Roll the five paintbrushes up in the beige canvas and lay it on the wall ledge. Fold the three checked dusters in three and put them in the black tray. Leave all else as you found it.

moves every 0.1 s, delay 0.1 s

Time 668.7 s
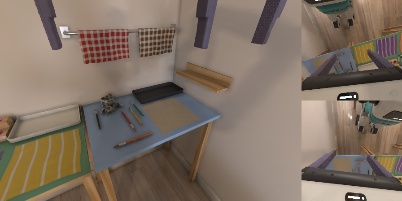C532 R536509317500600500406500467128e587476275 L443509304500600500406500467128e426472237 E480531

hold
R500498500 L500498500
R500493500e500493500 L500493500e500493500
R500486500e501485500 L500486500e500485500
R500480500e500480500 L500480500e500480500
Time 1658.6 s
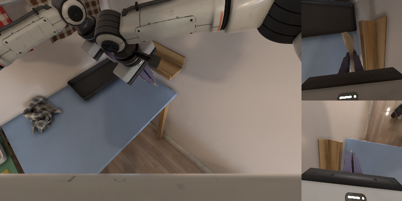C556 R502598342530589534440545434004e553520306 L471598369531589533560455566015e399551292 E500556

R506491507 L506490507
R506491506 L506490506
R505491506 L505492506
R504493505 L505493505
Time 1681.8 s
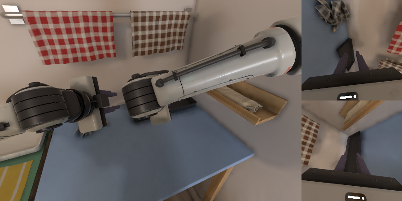C533 R516565356525552582523579443035e567501291 L470565350517551585479418553034e390556278 E500533

hold
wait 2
R502499503501500501500 L501499502501500500500
R503498506503500501500 L503499504503500501503
R506497511506500502500 L506498506505500502500
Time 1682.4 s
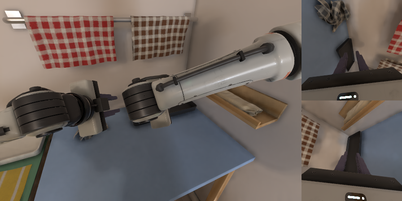C532 R516566356525551582523579443035e568502291 L470565351517550585479418553034e390556278 E500532

R509495516508500503503 L508496509507500503504
R512493520510500504500 L511494511510500504500
R513493522512500505505 L512494512511500505500
R513493523513500505500 L512494513511500504500
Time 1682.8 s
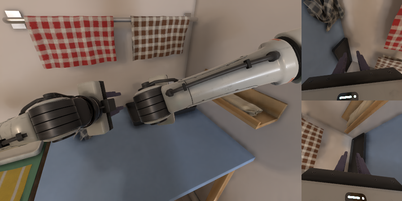C532 R520563363523543587519586453035e571503291 L474564354515541590483412543038e393558281 E500532

R513492524512499505507 L512494513511500504504
R513492524512499505500 L512494513512500505500
R514492523513500505500e506507502 L512493513512500505500
R513492523513500505500 L513494513511500504500
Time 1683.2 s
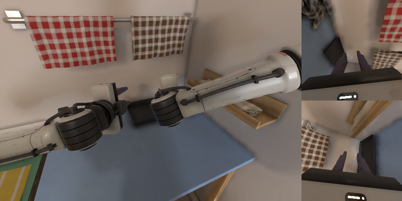C532 R525560372520529593513594468042e576507292 L479561359512528595488405530042e399560284 E500532

R513491523512500504503 L512494513511500504503
R512492522512500505500 L511494513511500504500
R510492520513500505500e506518506 L509493513512500504500
R508492517513500505500e507523507 L507492512513500505500
